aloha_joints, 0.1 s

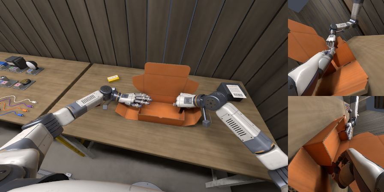R joints 35 40 -43 103 64 -55 -61, 574 -129 50, 54 0 -84, 1 100 0, 0, tips 18 36 106, 19 50 108, 7 45 63, -10 43 56, -22 42 51. L joints 41 39 -56 70 134 -62 -91, 535 120 7, -3 -59 -81, -9 81 -58, 27, tips 53 -105 73, 26 -140 101, 4 -153 102, -17 -144 97, -39 -125 83. Torso joints 681. Base. Camera 124 13 592, 66 11 -74, 17 -99 0
[0.717, 0.686, -0.977, 1.226, 2.332, -1.089, -1.595, 0.28, 0.053, -0.105, 0.073, 0.026, -0.140, 0.101, 0.004, -0.153, 0.102, -0.017, -0.144, 0.097, -0.039, -0.125, 0.083, 0.614, 0.696, -0.755, 1.792, 1.109, -0.957, -1.067, 0.00, 0.018, 0.036, 0.106, 0.019, 0.050, 0.108, 0.007, 0.045, 0.063, -0.010, 0.043, 0.056, -0.022, 0.042, 0.051, 0.681, 0.000, 0.000, 0.000]

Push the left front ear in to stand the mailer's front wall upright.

[0.723, 0.659, -0.994, 1.178, 2.322, -1.121, -1.606, 0.35, 0.063, -0.098, 0.078, 0.026, -0.143, 0.097, 0.004, -0.153, 0.103, -0.017, -0.144, 0.097, -0.043, -0.120, 0.088, 0.625, 0.730, -0.739, 1.884, 1.107, -1.008, -0.995, 0.00, 0.018, 0.032, 0.106, 0.018, 0.054, 0.109, 0.007, 0.045, 0.063, -0.010, 0.044, 0.055, -0.021, 0.041, 0.051, 0.680, 0.000, 0.000, 0.000]
